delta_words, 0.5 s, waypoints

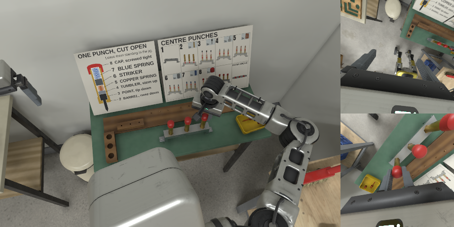R 136 871 441, 0 100 0, -93 0 37, 26. L -367 484 270, 0 100 0, 95 0 31, 110. Base. Camera 1024, 0 89 46, 100 0 0

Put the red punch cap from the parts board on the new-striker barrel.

R right 0 cw 63 close 26 L right 0 B500500500
